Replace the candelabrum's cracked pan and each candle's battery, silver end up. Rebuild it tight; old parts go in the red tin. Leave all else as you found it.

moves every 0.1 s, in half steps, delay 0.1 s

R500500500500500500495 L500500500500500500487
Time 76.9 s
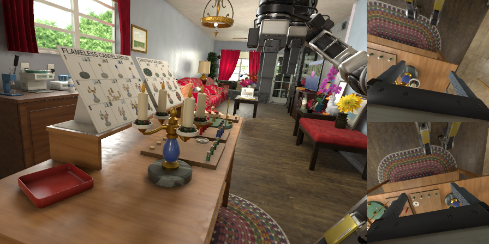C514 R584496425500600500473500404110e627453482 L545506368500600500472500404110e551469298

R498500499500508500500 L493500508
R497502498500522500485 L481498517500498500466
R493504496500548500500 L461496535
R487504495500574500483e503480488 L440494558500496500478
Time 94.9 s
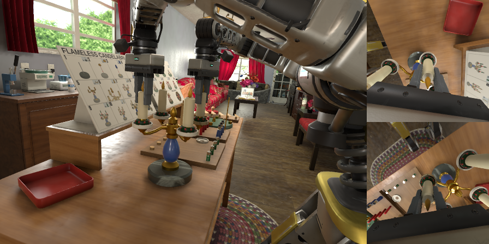C514 R517523420500600500449500414027e561470477 L475523398500600500419500559027e497464330

R501500498500398500511 L500500500500400500511
R501500498500438500500 L500500500500438500500
R501500498498480499500 L500500500500478500500
hold
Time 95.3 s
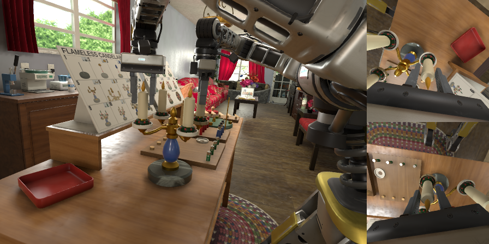C514 R517523419500600500505500400038e560473477 L475523398500600500400500506038e499461330

R500500500500508500500 L500500500500508500500
R500500500500546500500e504486498 L500500500500546500500
R500500500500586500500 L500500500500588500500
R500500500500606500500 L498500499500606500500
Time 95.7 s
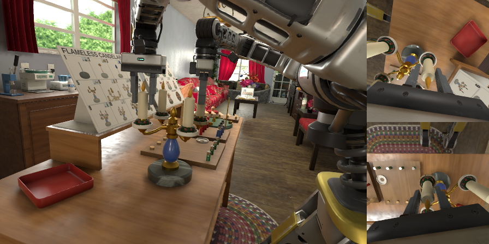C514 R517523419500600500482500402038e560472477 L475523398500600500404500528038e498462330

R500500500500608500500 L498500499500608500500e494512494
R500500500500608500500 L500500500500608500500
R500500500500610500500e505476491 L502500501500610500500
R500500500500610500500 L500500500500610500500
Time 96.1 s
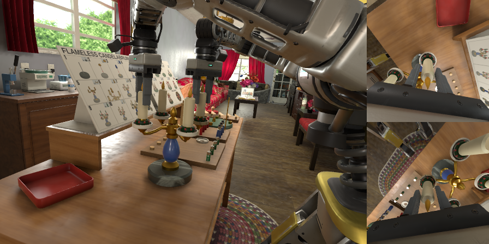C514 R518523419500600500416500446038e561469477 L475523398500600500456500590038e496465330

R500498500500608500500 L500500500500608500500
R500500500500608500500e509478496 L500500500500608500500
R500500500500608500500 L500500500500608500500
R500500500500608500500 L500500500500608500500
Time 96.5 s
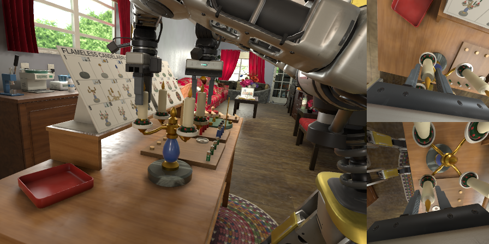C514 R517523419500600500404500526038e563464475 L475523398500600500537500593038e495469329

R500500500500610500500e510476492 L498500499500608500500
R500500500500610500500 L500502500501610498500
R500500500500608500500 L500500500500610500500e498506496
R500500500500608500500 L500500500500608500500
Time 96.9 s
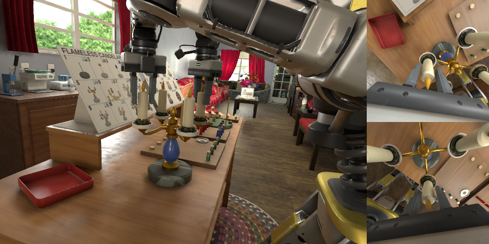C514 R517523419500600500455500589038e564459473 L475523398500600500594500535038e494472329

R500500500500608500500 L500500500500608500500
R500500500500608500500e510470483 L500500500500608500500
R500500500500608500500 L500500500500608500500
R500498500500610500500 L500500500500610500500
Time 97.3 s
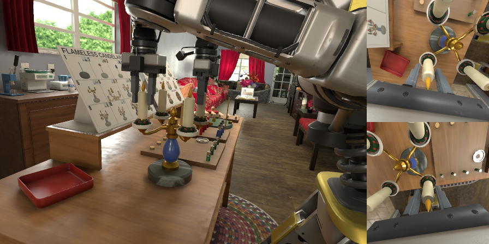C514 R517523419500600500535500594038e566453470 L475523398500600500589500455038e493474329

R500498500500610500500 L500500500501610498500
R500500500500608500500e511468474 L500500500500608500500
R500500500500608500500 L500500500500608500500
R500500500500608500500 L502500501500610500500
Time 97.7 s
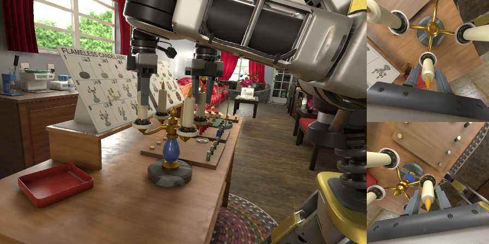C514 R517523419500600500593500537038e568446466 L475523398500600500527500404038e493476329

R500500500501600498500 L500500500500602500500e499502502
R500500500501562498500 L500502500500562500500
R500500500500522500500 L500500500500520500500
R500500500
